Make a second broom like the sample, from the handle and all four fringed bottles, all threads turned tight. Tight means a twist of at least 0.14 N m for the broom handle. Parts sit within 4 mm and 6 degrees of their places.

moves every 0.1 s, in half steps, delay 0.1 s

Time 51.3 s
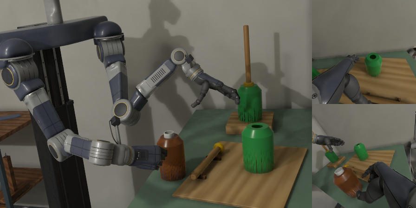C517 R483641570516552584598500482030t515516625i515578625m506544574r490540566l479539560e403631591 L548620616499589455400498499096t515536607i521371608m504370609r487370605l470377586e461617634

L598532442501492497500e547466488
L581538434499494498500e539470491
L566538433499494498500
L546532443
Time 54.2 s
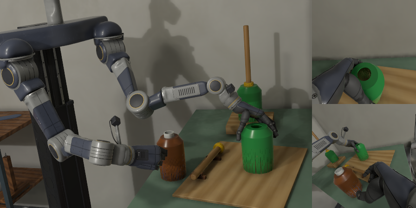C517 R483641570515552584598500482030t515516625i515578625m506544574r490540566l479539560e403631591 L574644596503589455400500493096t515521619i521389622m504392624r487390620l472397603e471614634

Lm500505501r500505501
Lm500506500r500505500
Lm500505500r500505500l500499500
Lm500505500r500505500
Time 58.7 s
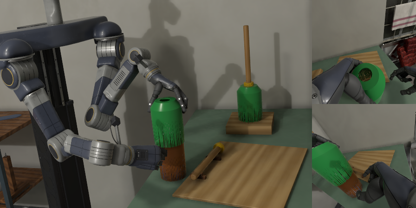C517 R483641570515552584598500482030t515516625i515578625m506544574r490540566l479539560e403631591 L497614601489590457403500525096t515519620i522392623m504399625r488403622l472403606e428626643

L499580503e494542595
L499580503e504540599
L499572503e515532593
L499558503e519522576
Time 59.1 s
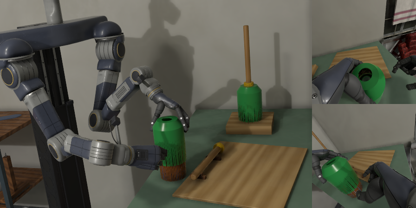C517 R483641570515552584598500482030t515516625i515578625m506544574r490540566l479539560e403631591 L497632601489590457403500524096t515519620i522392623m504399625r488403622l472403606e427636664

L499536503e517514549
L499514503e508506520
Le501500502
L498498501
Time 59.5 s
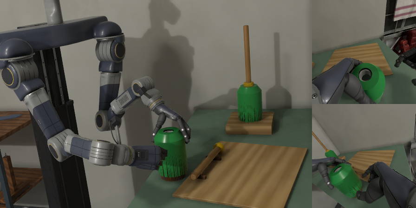C517 R483641570515552584598500482030t515516625i515578625m506544574r490540566l479539560e403631591 L497641601489590457403500524096t515519620i522392623m504399625r488403622l472403606e431639676

hold
hold
hold
hold
L497502503t499488503i498517505
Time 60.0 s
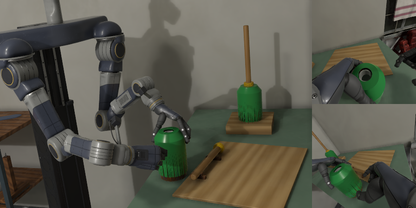C517 R483641570515552584598500482030t515516625i515578625m506544574r490540566l479539560e403631591 L497640601489590457403500524096t515519620i522392623m504399625r488403622l472403606e431639676

L497506503
L498508501
L498510501
L499510503
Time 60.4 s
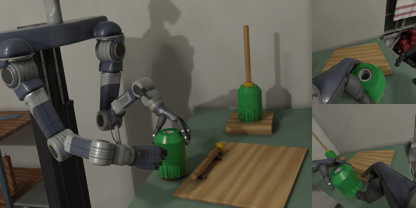C517 R483641570515552584598500482030t515516625i515578625m506544574r490540566l479539560e403631591 L497642601489590457403500524096t515519620i521391623m504399626r488403622l472403606e433640679

L499510503
L496510501
L496510501
L499510503
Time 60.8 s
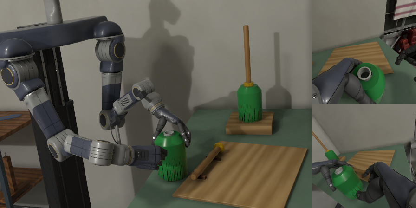C517 R483641570515552584598500482030t515516625i515578625m506544574r490540566l479539560e403631591 L497645601489590457403500524096t515519620i521391623m504399626r488403622l472403606e435640683

hold
L499502503
hold
hold
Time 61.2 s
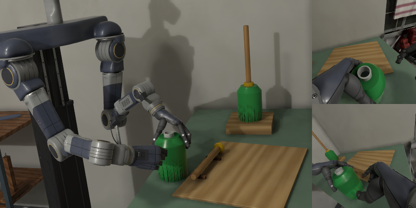C517 R483641570515552584598500482030t515516625i515578625m506544574r490540566l479539560e403631591 L497646601490590457403500524096t515519620i521391623m504399626r488403622l472403606e436641684

L498500501500498500500t499494501i500510503m500506500
Lt500499500i500501500m500501500l500499500
L498500501500496500500t500501499i500499499m500499500r500498500
Lt500502499i500495497m500497500r500496500l500498499
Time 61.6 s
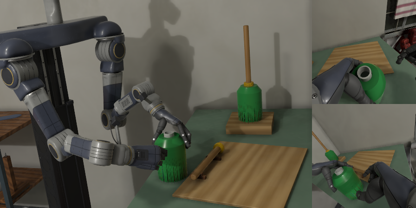C517 R483641570515552584598500482030t515516625i515578625m506544574r490540566l479539560e403631591 L497646601490590457403500523096t516521619i522390622m504400625r488404622l472403606e436641684

L496500501500498500500t500502498m500495500r500495500l500497498
L497500503500496500500t500504498i500493495m500489496r500489498l500492496
L499498503t501511492i499485487m500484491r500476488l499480486
L498494501499498498500t498512488i499484485e489500489
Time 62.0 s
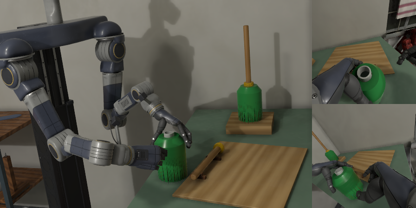C517 R483641570515552584598500482030t515516625i515578625m506544574r490540566l479539560e403631591 L497646601491590457402500520096t516525616i521386621m504391623r488394621l472396602e436641684

L496476501t498506495i500492492m500489493
L496456501500502500500t499500500i500499499m500493495r500495496l499495495
L498440501500504500500i500502503l500497497
L498434501500506500500t501498502
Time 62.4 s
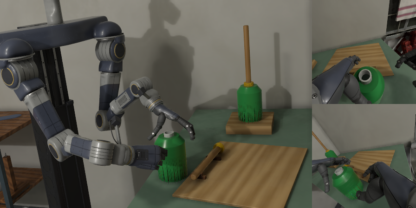C517 R483641570515552584598500482030t515516625i515578625m506544574r490540566l479539560e403631591 L497637601491590457402501521096t515532611i521375611m504376614r487375610l471380589e429638672

L501440502
L501454502500504500500
L499476503
hold
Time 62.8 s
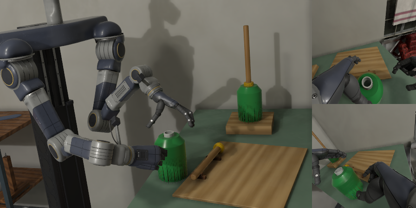C517 R483641570515552584598500482030t515516625i515578625m506544574r490540566l479539560e403631591 L497628601490590457403501524096t515531612i521376612m504376613r487375609l471379589e427634659

hold
hold
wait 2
L498502501
hold
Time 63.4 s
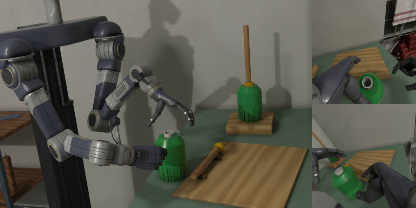C517 R483641570515552584598500482030t515516625i515578625m506544574r490540566l479539560e403631591 L497628601490590457403501524096t515531612i521376612m504376613r487375609l471379589e427634659

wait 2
Lt500499500i500501501
Lt500496503i501505504m500502502r500509504l500502502
Lt500490507i502509507m501508506r500545506l501519513
Lt498485509i503514509m502512509r501576483l505559513
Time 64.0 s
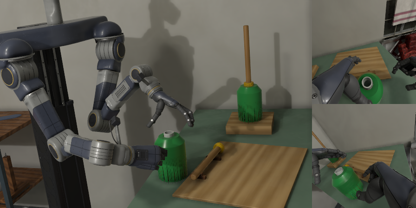C517 R483641570515552584598500482030t515516625i515578625m506544574r490540566l479539560e403631591 L497628601490590457403501524096t515527615i522380616m504379616r487392615l471385594e427635659

Lt501486508i502512507m502513509r502569459l508576484
Lt501491504i501511505m501511506r500536454l506556458
Lt501496502i500505502r500509474l503521460
Li500502501r501501491
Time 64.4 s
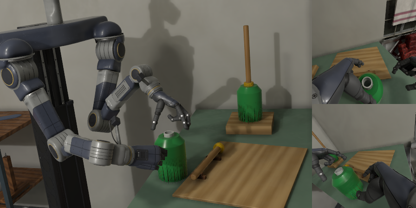C517 R483641570515552584598500482030t515516625i515578625m506544574r490540566l479539560e403631591 L497628601490590457403501524096t515513623i524394624m506393625r489460570l478462565e427635659

hold
Lr501500498l501500498
L508490503503502501500t500492501i500513501m500508500
L527470509511506500500t500488501i500516501m500513500
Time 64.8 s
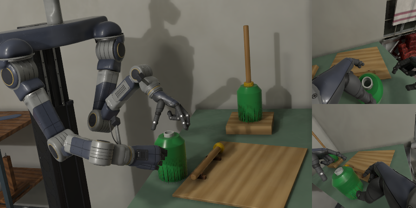C517 R483641570515552584598500482030t515516625i515578625m506544574r490540566l479539560e403631591 L498627601489590458403500525096t515511623i524398625m506396625r490460567l479461560e427634657

L553456516521512498500t500486501i500514500m500513500
L582454522532518498500i500513500m500513500
L601472527538520498500i500507500m500512500e602434404
L607510531540522497500i500506500m500510500e596456449
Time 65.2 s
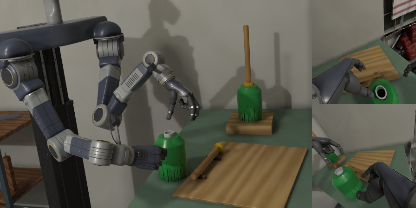C517 R483641570516552584598500482030t515516625i515578625m506544574r490540566l479539560e403631591 L514619606486597480407494536066t515496626i524417625m506414625r490460567l479461560e442621634

L591554529533520498500t500496498i500503500m500505500e567490495
L560594522523514498500t500490499m500503500e526524528
L538614515516508498500t500496500i500503500m500503500r500500499e498540544
L526616511512506497500t500498500i500501500m500501500e491538544
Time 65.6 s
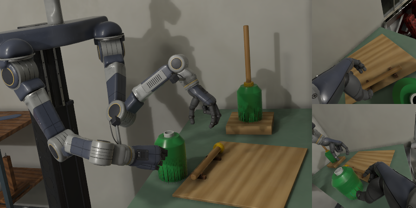C517 R483641570515552584598500482030t515516625i515578625m506544574r490540566l479539560e403631591 L529634611486599500411487544056t515490624i524420625m506419625r490460566l479461560e451621634

L520602507507504497500t500496500i500502500m500501500
L515580505506502498500t500489500i500504500m500504500r500499498l500499498
L509550505t500497500i500499500m500499500r500500501l500499500
L501522504r500500501l500500501
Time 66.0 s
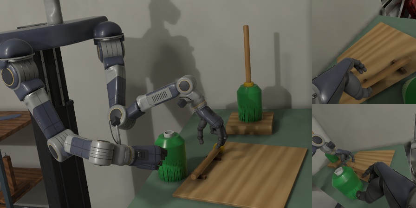C517 R483641570515552584598500482030t515516625i515578625m506544574r490540566l479539560e403631591 L534653612486599507413485546046t515484624i524423625m506422625r490460565l479461559e450627642

hold
L498498501
Lt500501500
L499510503t500495500i500505500m500505500
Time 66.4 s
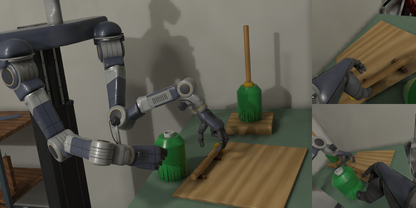C517 R483641570515552584598500482030t515516625i515578625m506544574r490540566l479539560e403631591 L534655612487599506412485546051t515486624i524420625m506419625r490460566l479461560e450628643

L498532505
L495548509500502500500t500495500i500505500m500505500
L495550509t500496500i500504500m500505500
L496538506500500500500t500496500i500504500
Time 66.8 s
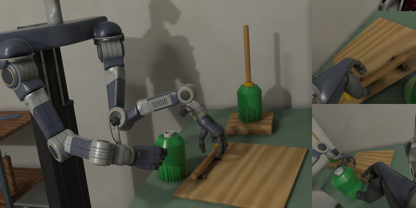C517 R483641570515552584598500482030t515516625i515578625m506544574r490540566l479539560e403631591 L533664614487599507413485547040t515481624i524426625m506426625r490460566l479461560e448631648

Li500504500m501505500
L498502501t500496500i500504500m501504500
Li500504500m500505500
Lt500496500i500504500m500505500
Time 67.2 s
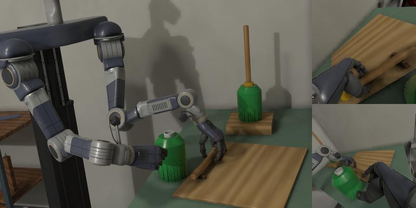C517 R483641570515552584598500482030t515516625i515578625m506544574r490540566l479539560e403631591 L533666614487599507413485546031t515477624i524431625m507431625r490460566l479461560e448632649

Lt500496500i500504500m500505500
Lt500496500i500504500m500505500
Lt499496500i500504500m500505500
Lt499496500i500504500m500502500
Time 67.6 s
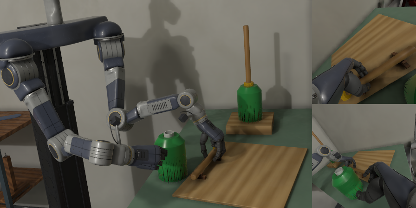C517 R483641570515552584598500482030t515516625i515578625m506544574r490540566l479539560e403631591 L533666614487599507413485546022t516473624i524436625m506437625r490460566l479461560e448632649

L498498501t500501500i500504500m500499500
Lt500495499i500501500m500503499
L498498501t501482495i499506498m499509497r500500498l500500498
Lt503470489i498512495m499514494r500500497
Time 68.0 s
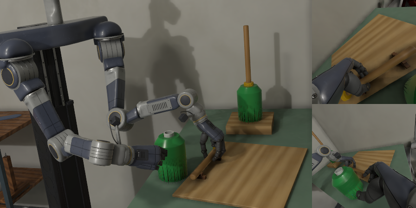C517 R483641570515552584598500482030t515516625i515578625m506544574r490540566l479539560e403631591 L533666614487599507413485546020t515472625i524438626m507437625r490460566l479461560e448632649

Lt504468486i498515494m499516492r500500497l501500497
L498494501t504468487i498516494m499517492r500500497
L498474501r500500497l501499497
L498446501r500500497
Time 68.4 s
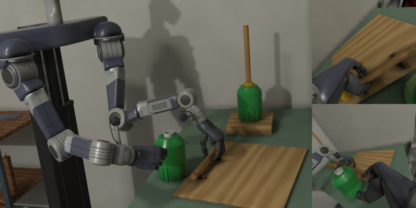C517 R483641570515552584598500482030t515516625i515578625m506544574r490540566l479539560e403631591 L533664614487599507413485546017t515470624i525438625m506438625r490460562l479461556e448631648

L495420493493500503500r500500497l500500498e513474463
L489404483481498507500r500500497l500500498e518466452
L484396470471498514500e522460446
L480394460463498516500r500499498l500499498e524454446
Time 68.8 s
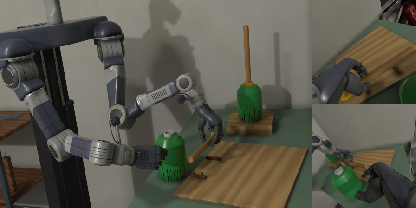C517 R483641570515552584598500482030t515516625i515578625m506544574r490540566l479539560e403631591 L532647611483599497413486547017t515470624i525439625m506439625r491460559l479460554e450627642

L479394457458498519500
L479396457456496519500
L478398459456496519500r499499499l500499499
L474402461456498519500
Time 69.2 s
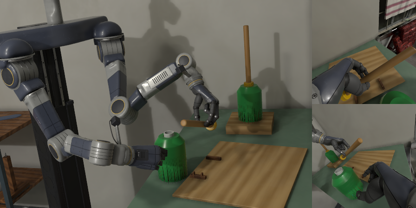C517 R483641570515552584598500482030t515516625i515578625m506544574r490540566l479539560e403631591 L526621598469588463413490549017t515470624i525439625m506439625r490459557l479459552e455614629

L471416470456496519500e499454464
L466432479456496519500r500499499e486462471
L462448491456498519500
L458464502456498519500
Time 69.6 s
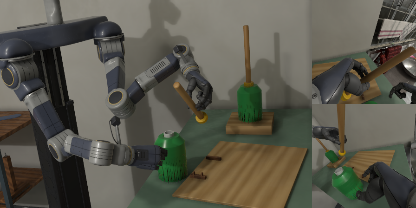C517 R483641570515552584598500482030t515516625i515578625m506544574r490540566l479539560e403631591 L519605592459565437413493550017t515470624i525439625m506439625r490458556l478458551e452607623

L454482514456496519500
L451494523456496519500
L449502529458498519500e451500496
L447506529458498519500
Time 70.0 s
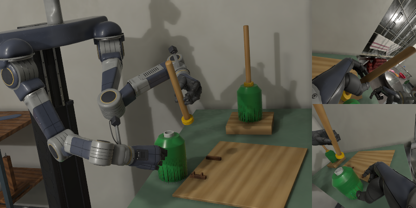C517 R483641570515552584598500482030t515516625i515578625m506544574r490540566l479539560e403631591 L508602596453535419413497549017t515470624i525439625m506439625r490458556l478458551e442607622

L448506527459498516500e449506507
L453506523463498515500e450522520
L464504518471498514500e457526523
L475502514478500511500e468522521
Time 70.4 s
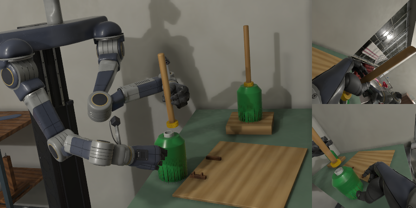C517 R483641570515552584598500482030t515516625i515578625m506544574r490540566l479539560e403631591 L499602600453508412412500548017t515470624i525439625m506439625r490458556l478458551e433608624

L487502510489500504500e482514515
L495502504496500501500
hold
L498498501
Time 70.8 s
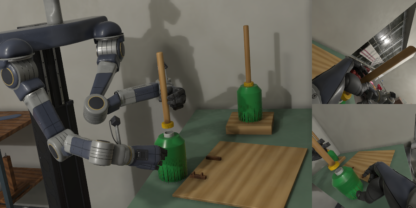C517 R483641570515552584598500482030t515516625i515578625m506544574r490540566l479539560e403631591 L497602601453500412412500547017t515470624i525439625m506439625r490458556l478458551e429611627

hold
hold
L499510503e495516515
L499522503e489530528
L500522504498500501500e491528525
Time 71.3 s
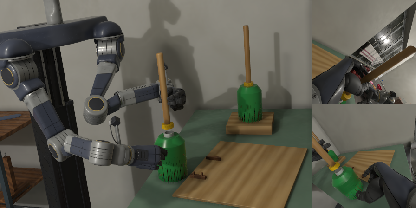C517 R483641570515552584598500482030t515516625i515578625m506544574r490540566l479539560e403631591 L497605601453500412412500547017t515470624i525439625m506439625r490458556l478458551e428615630

L499514503e494518517
Le497510510
hold
L499498503
